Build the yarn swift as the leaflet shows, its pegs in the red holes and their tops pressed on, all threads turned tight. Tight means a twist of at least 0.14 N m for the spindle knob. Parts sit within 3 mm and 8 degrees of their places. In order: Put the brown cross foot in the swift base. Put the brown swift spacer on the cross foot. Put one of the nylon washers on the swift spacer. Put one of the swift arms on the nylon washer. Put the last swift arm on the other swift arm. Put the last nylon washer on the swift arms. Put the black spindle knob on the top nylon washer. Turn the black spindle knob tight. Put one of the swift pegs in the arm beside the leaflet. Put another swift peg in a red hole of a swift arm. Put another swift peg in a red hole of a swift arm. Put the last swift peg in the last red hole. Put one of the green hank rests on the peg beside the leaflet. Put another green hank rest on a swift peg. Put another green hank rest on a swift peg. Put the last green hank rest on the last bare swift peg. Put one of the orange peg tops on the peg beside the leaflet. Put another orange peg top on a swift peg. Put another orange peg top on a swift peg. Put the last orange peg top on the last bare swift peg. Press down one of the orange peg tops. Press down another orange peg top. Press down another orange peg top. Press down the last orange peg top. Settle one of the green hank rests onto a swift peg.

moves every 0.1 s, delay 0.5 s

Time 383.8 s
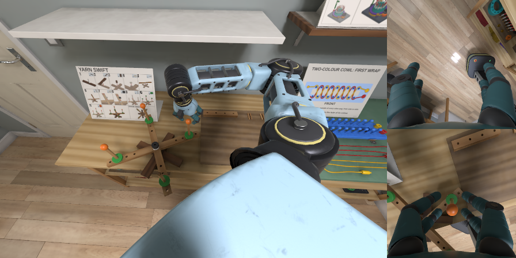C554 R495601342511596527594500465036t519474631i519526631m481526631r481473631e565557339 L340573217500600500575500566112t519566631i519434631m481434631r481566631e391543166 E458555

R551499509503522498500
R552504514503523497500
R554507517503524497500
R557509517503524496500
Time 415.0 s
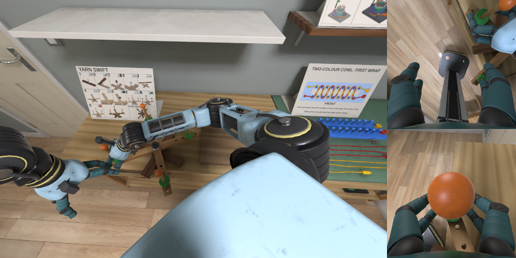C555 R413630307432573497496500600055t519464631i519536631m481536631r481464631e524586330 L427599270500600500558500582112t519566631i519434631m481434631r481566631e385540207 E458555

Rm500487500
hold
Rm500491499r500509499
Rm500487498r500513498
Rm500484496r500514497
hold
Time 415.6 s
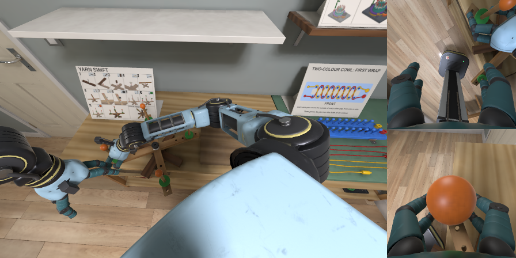C555 R413630307432573497496500600055t519464631i519536631m481529632r481472632e524586330 L427599270500600500558500582112t519566631i519434631m481434631r481566631e385540207 E458555

Rm500484496
hold
hold
R499500502
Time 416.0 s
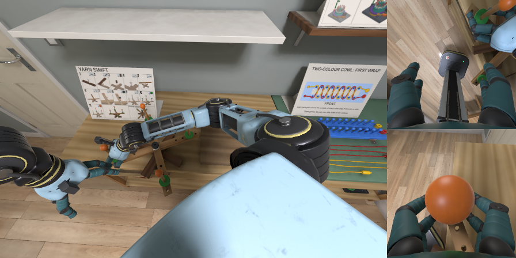C555 R413630307432573497496500600055t519464631i519536631m481526632r481473632e524586330 L427599270500600500558500582112t519566631i519434631m481434631r481566631e385540207 E458555

R499499504
R499499504
hold
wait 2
Rm500497499r500510498
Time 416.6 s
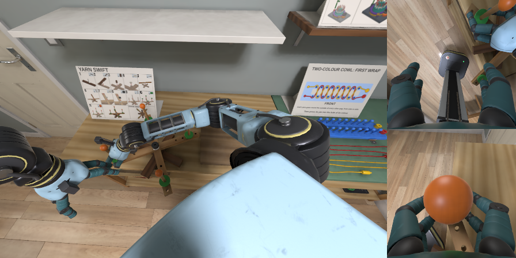C555 R413630308432573497496500600055t519464631i519536631m481526632r481473632e524586330 L427599270500600500558500582112t519566631i519434631m481434631r481566631e385540207 E458555

Rm500499500r500504500
Rt500499500i500501500m500501500r500499500
Rm500501500r500497500
Rt500501500i500499500
Rt500502500
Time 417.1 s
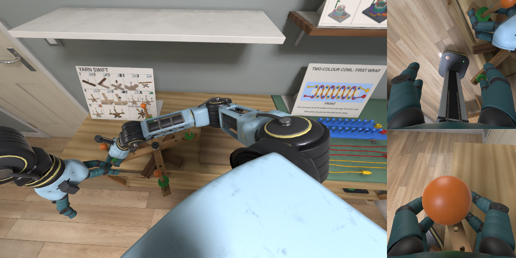C555 R412630309432573497496500600055t519464631i519536631m481526632r481473632e524586330 L427599270500600500558500582112t519566631i519434631m481434631r481566631e385540207 E458555

hold
Rm500508499r500493499
Rm500507499r500494499
Rm500505499r500496499
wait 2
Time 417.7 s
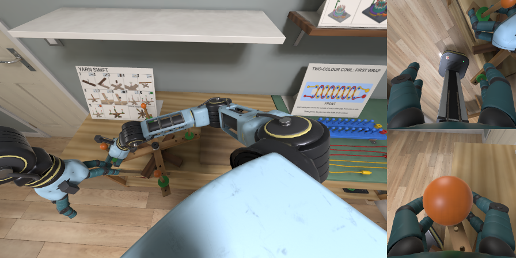C555 R412630309432573497496500600054t519465631i519535631m481528632r481470632e524586330 L427599270500600500558500582112t519566631i519434631m481434631r481566631e385540207 E458555

R509497499
R517495500
R524492500
R526491501
R525486500
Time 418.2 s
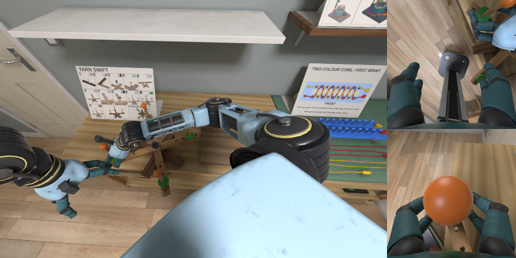C555 R412630308432573497496500600054t519465631i519535631m481535631r481465631e524586330 L427599270500600500558500582112t519566631i519434631m481434631r481566631e385540207 E458555

R522481501
R525469502
R530459503500500500500
R533457506
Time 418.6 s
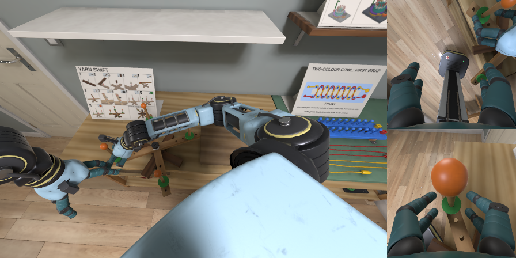C555 R419628309432573497496500600054t519465631i519535631m481535631r481465631e530585332 L427599270500600500558500582112t519566631i519434631m481434631r481566631e385540207 E458555

R535463509
R538472516
R542478521
R546479524
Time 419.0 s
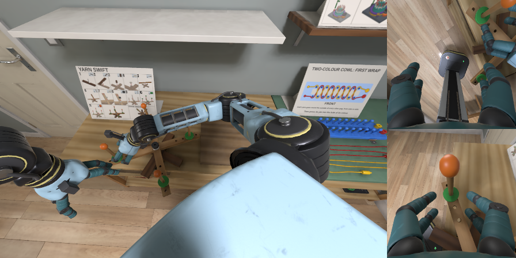C555 R427619309432573498496500600054t519465631i519535631m481535631r481465631e537581335 L427599270500600500558500582112t519566631i519434631m481434631r481566631e385540207 E458555

R547478523
R541479518
R531482512
R518489506
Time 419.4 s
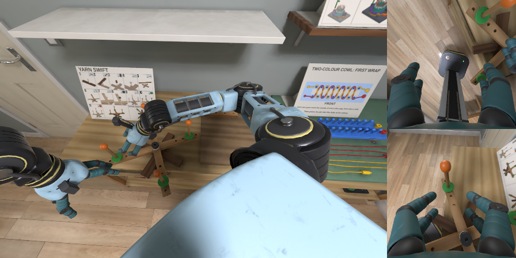C555 R439609314432573498497500600053t519465631i519535631m481535631r481465631e550574338 L427599270500600500558500582112t519566631i519434631m481434631r481566631e385540207 E458555

hold
R502498500
hold
hold
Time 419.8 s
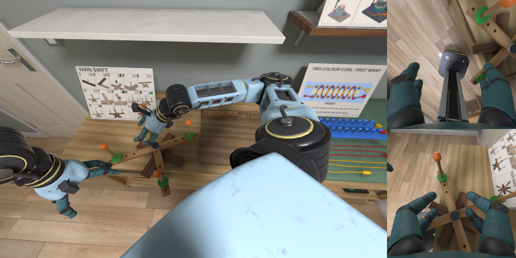C555 R454601321431573498496500600053t519465631i519535631m481535631r481465631e566565336 L427599270500600500558500582112t519566631i519434631m481434631r481566631e384540207 E458555

hold
hold
hold
hold
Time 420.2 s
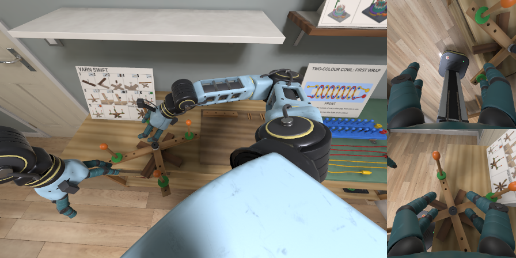C555 R455601322432573497496500600053t519465631i519535631m481535631r481465631e568564335 L427599270500600499558500582112t519566631i519434631m481434631r481566631e385540207 E458555

hold
hold
hold
hold
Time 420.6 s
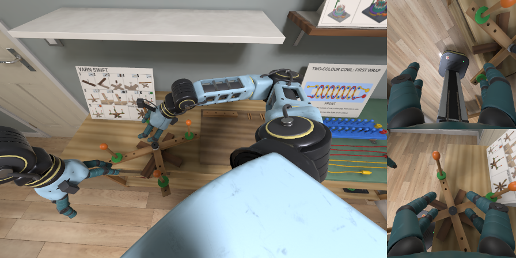C555 R455601322432573497496500600053t519465631i519535631m481535631r481465631e568564336 L427599270500600500558500582112t519566631i519434631m481434631r481566631e385540207 E458555

hold
hold
hold
hold
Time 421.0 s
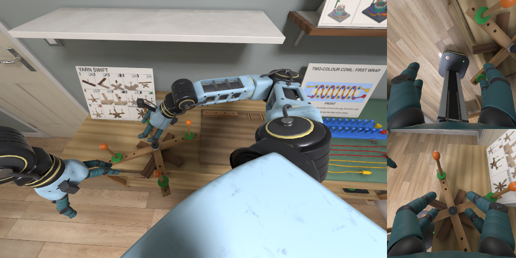C555 R455601322432573497496500600053t519465631i519535631m481535631r481465631e568564336 L427599270500600500558500582112t519566631i519434631m481434631r481566631e385540207 E458555

done
